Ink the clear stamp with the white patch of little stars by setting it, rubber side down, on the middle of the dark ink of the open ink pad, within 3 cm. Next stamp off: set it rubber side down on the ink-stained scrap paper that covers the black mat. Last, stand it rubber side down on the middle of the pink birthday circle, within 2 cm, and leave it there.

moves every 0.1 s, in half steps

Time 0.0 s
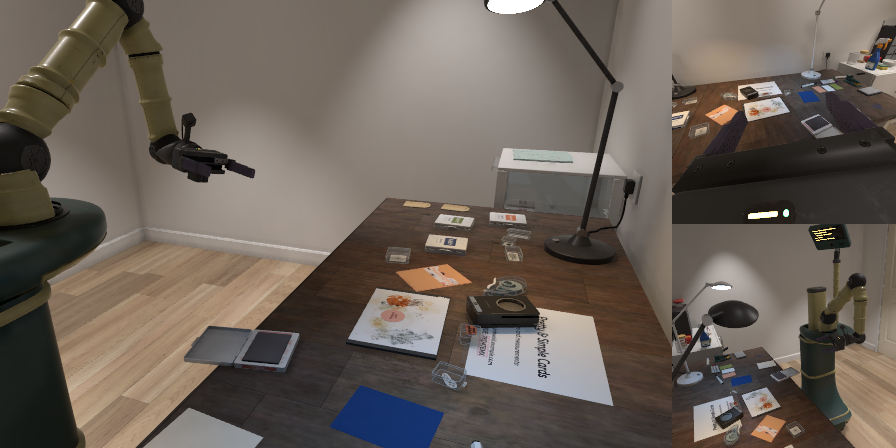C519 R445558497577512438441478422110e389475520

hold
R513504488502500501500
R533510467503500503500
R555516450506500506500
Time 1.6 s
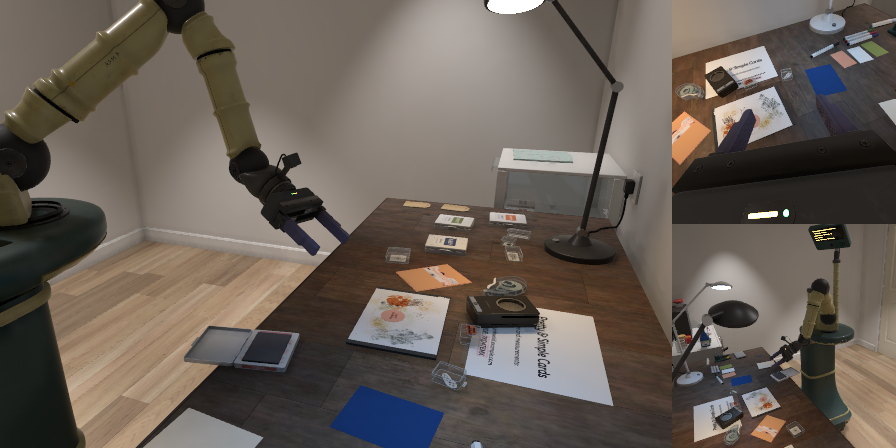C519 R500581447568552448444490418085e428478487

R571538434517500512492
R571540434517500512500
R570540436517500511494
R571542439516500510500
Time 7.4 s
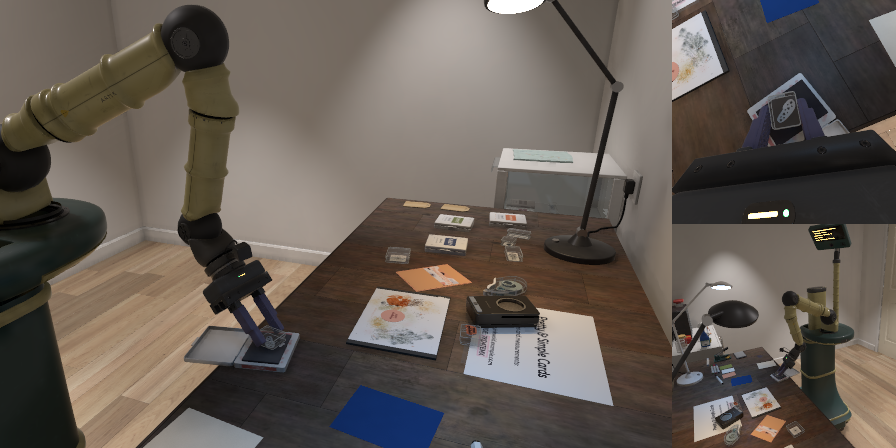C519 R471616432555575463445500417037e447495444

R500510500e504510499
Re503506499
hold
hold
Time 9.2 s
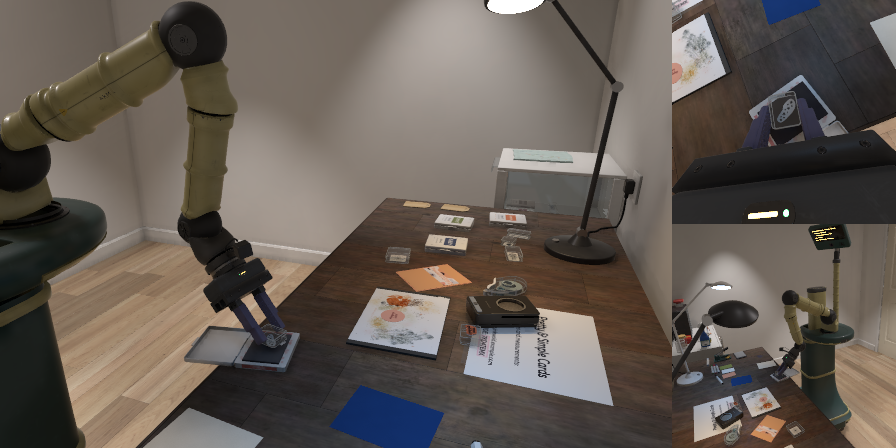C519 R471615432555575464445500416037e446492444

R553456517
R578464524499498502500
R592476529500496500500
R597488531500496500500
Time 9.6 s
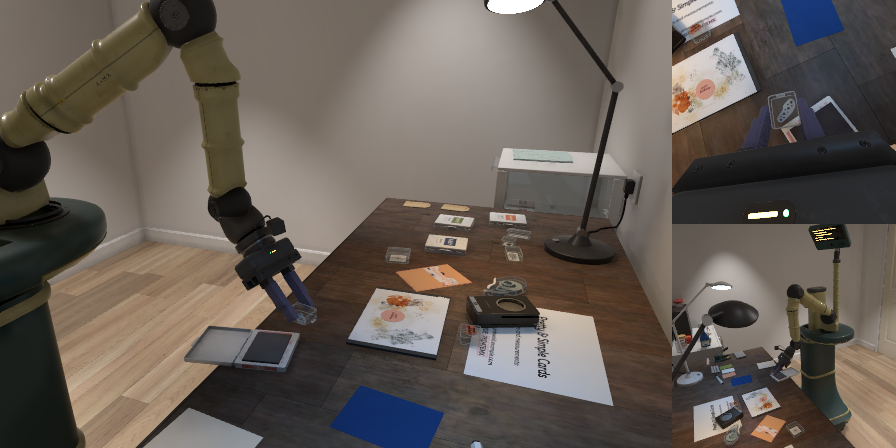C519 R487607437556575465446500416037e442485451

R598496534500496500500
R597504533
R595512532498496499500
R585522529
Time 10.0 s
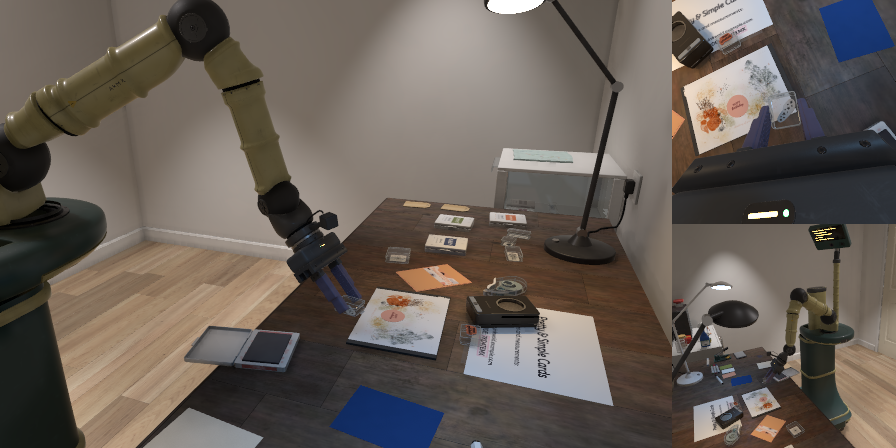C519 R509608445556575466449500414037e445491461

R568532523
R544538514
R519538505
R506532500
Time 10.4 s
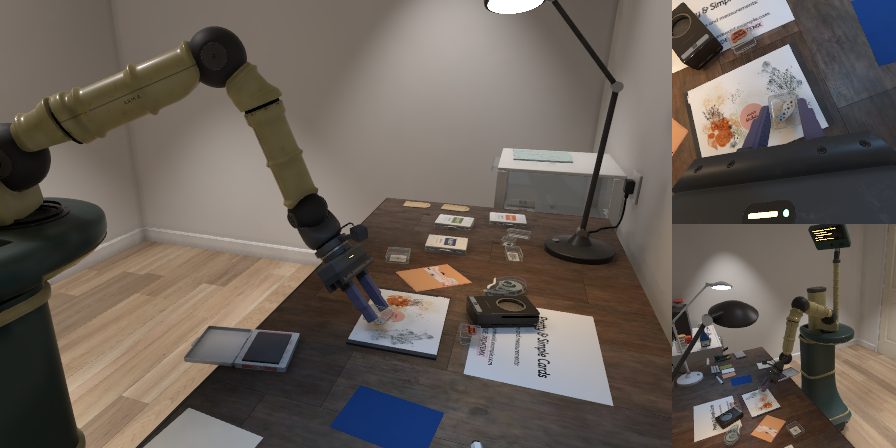C519 R519615448556575466449499414037e450502466

R500522500
R498516499
R498512499
R501506498
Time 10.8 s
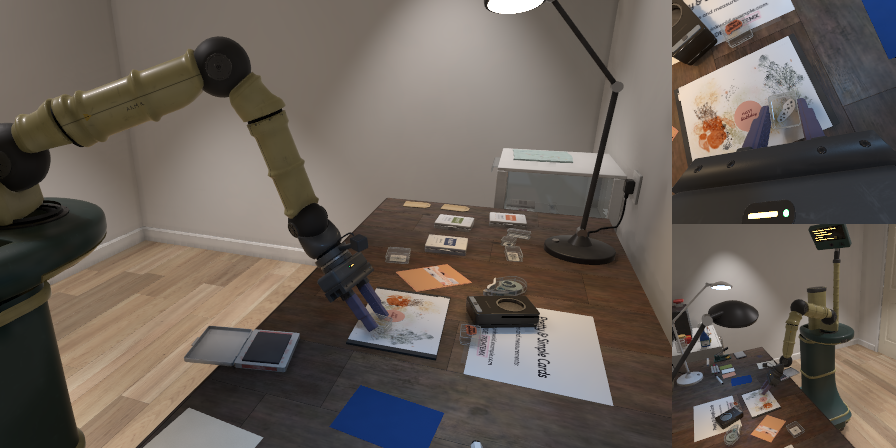C519 R519619449557575466449500414037e451505466

hold
R501506498500500500511
R501502498
R501498498
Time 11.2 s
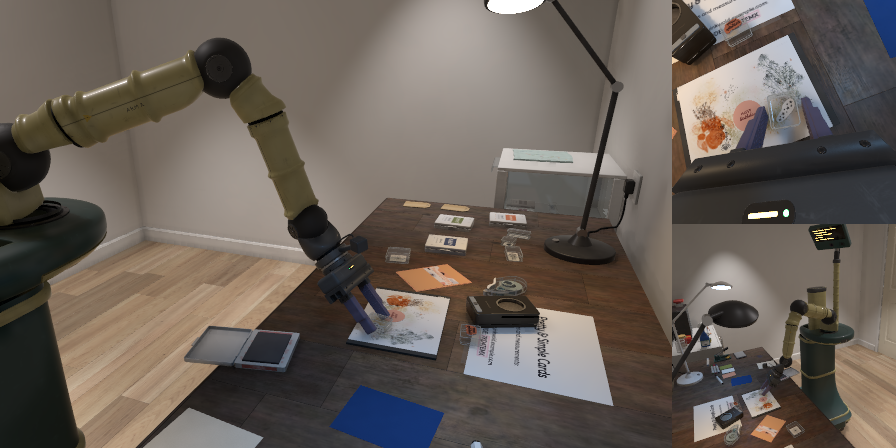C519 R520620448557575466449500414048e451505465

hold
hold
hold
R500498500500500500474
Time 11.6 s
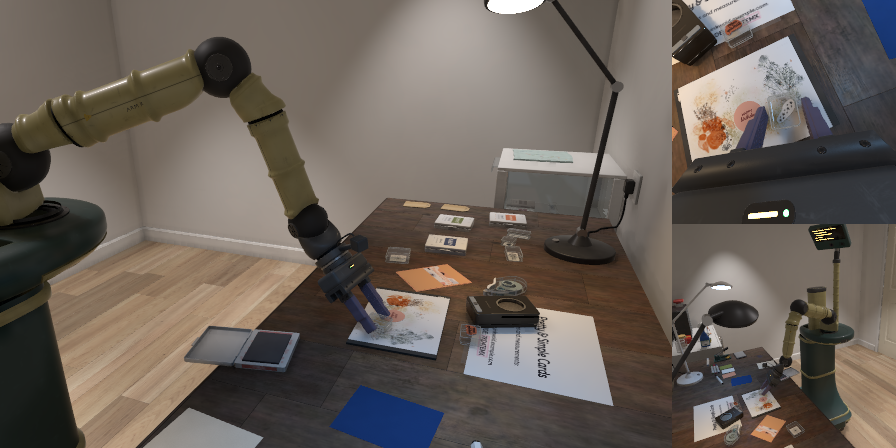C519 R520619448557575466449500414048e451505465

hold
hold
hold
R500498500
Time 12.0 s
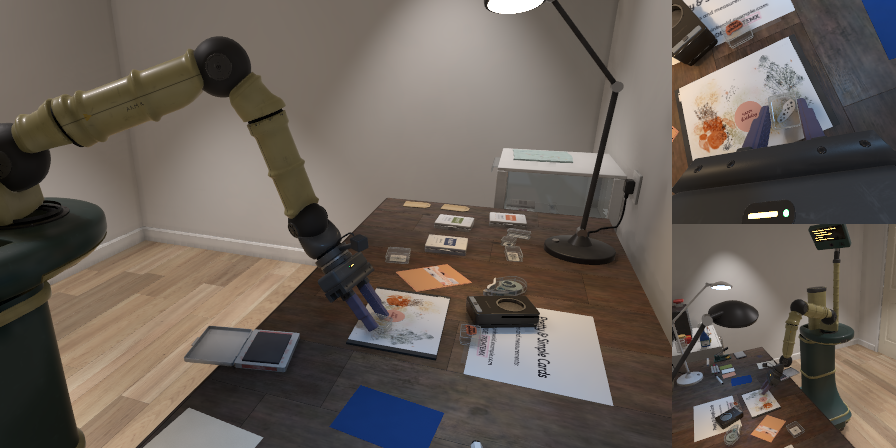C519 R520619448557575466450500414037e451505465

R501486503
R505472508500498500500
R516472525500496500500
R530480541500494500500
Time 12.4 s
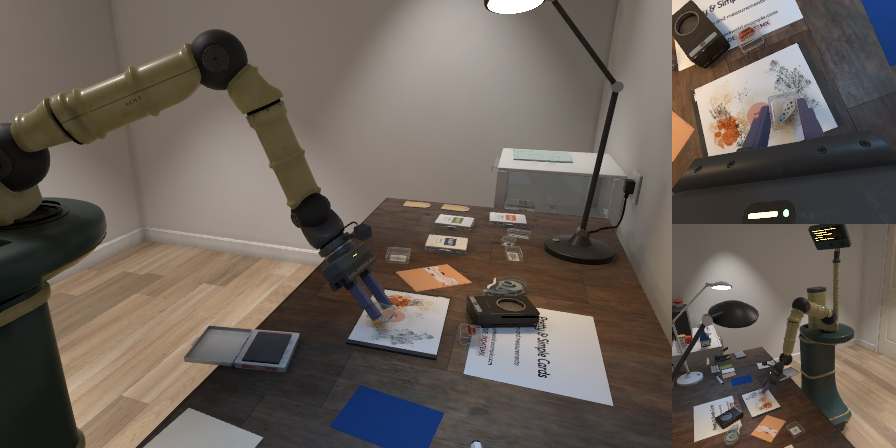C519 R522614452558575468451500413037e450502468

R536492547500494500500
R530506541500496500500
R521516525
R510522512500498500500
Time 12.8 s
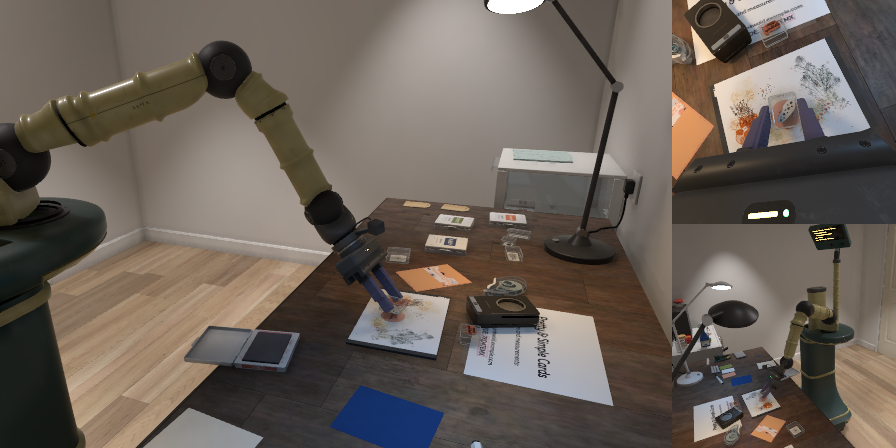C519 R528616460558575469454500411037e450506475

R503520503
R502514501
R500510500
R498508499
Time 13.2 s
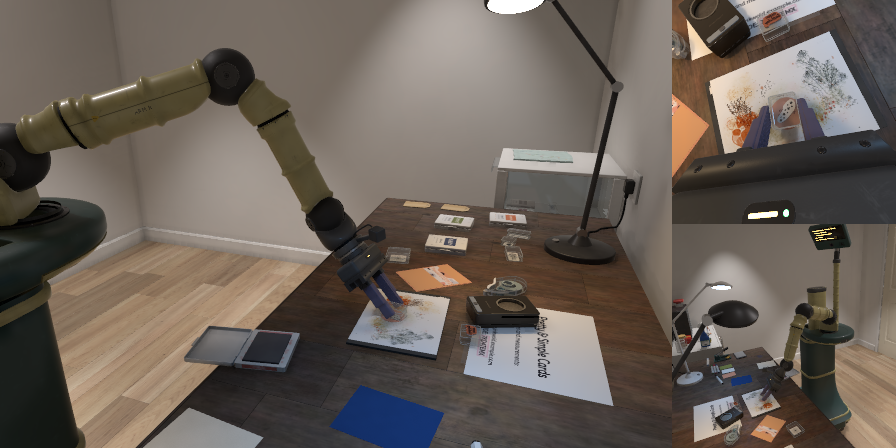C519 R528619460559575470454500411037e451509475

hold
R498504499500500500511
R499502497
R499500497
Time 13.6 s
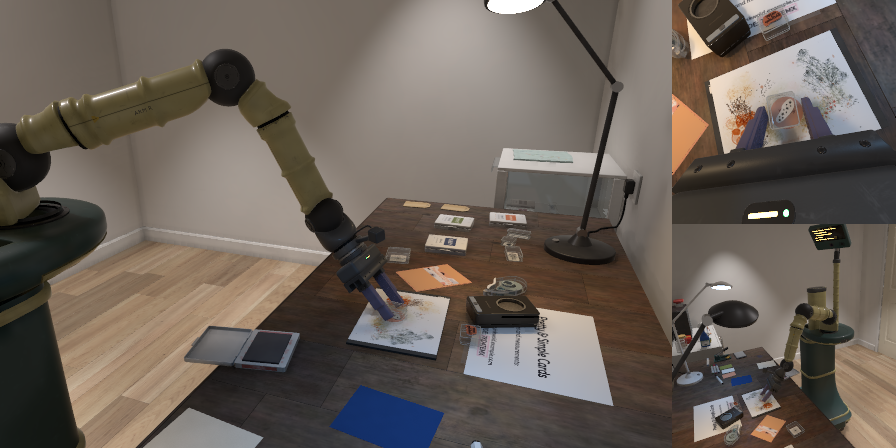C519 R528619460559575470454500411048e451509475

R498496499
hold
hold
hold
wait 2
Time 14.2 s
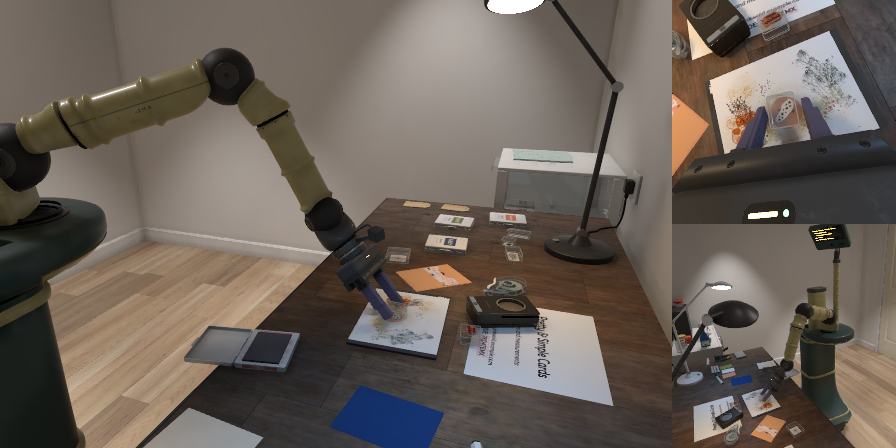C519 R528619460559575470454500411048e451509475

R497482501500500500512
R490462505500500500518
R479438511
R468426518499500502506
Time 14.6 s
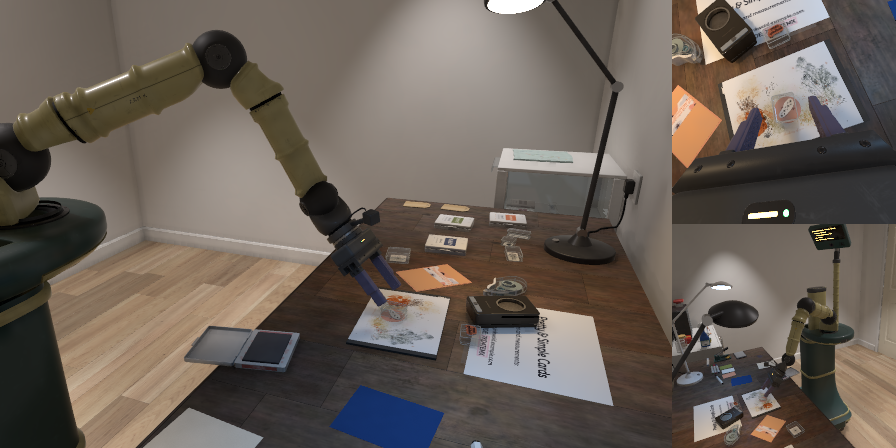C519 R525609462559575470454500411072e448502476

R461426520e461428507
R458432521
R462446518
R469462516
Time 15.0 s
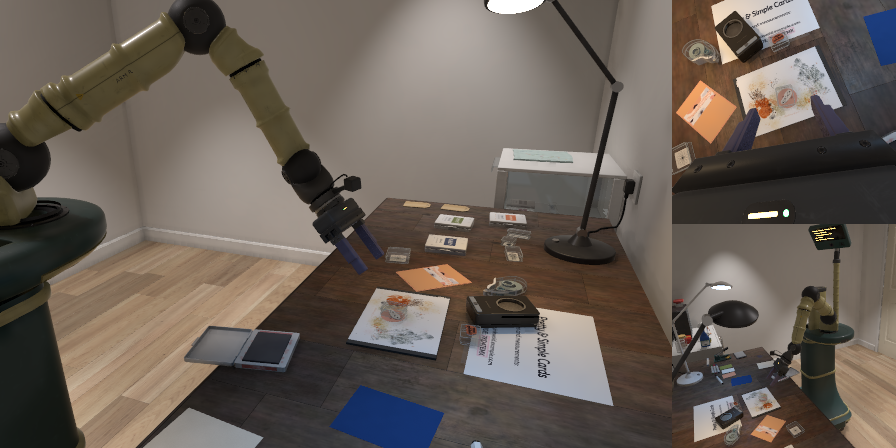C519 R516595466559575470454500411072e439487478

R484480509
R495494502500500500503
hold
hold
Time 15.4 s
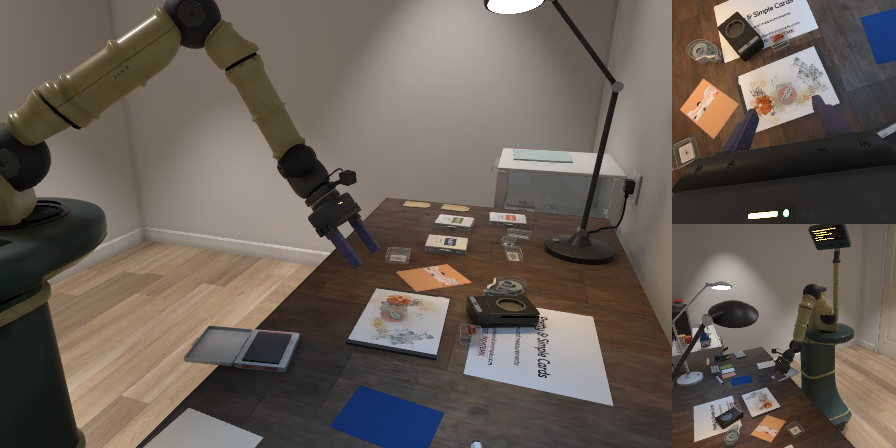C519 R515594467559575470455500411075e437485479

hold
hold
hold
hold
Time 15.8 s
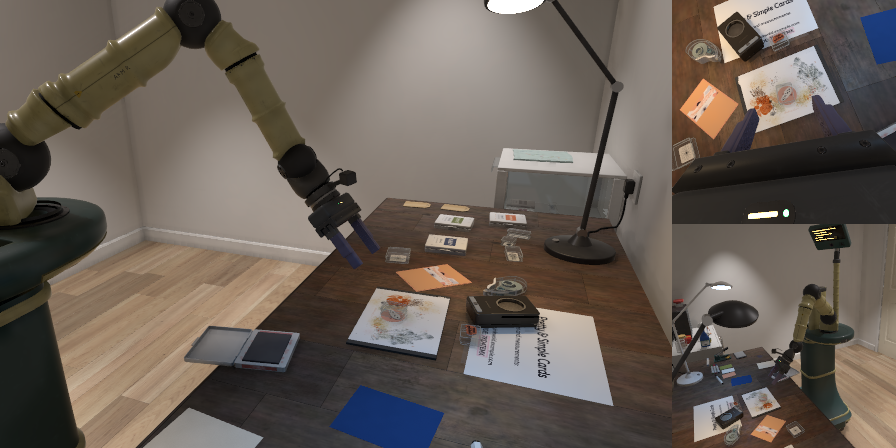C519 R515594467559575470454500411075e437485479

hold
hold
hold
hold
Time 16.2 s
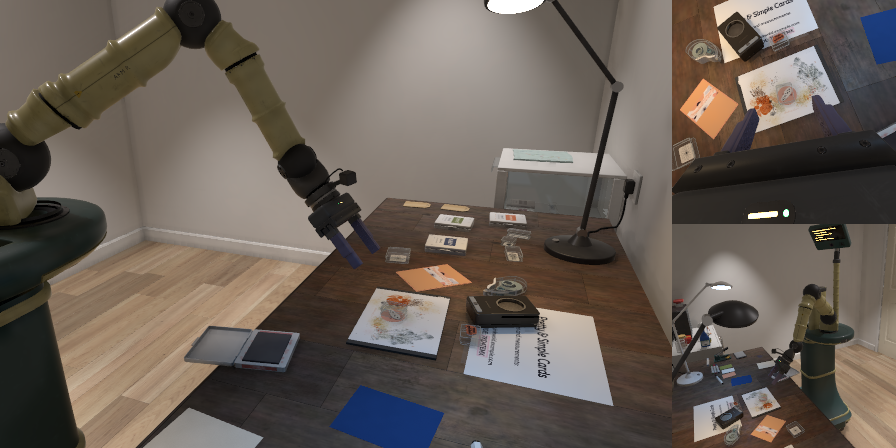C519 R515594467559575470454500411075e437485479

done
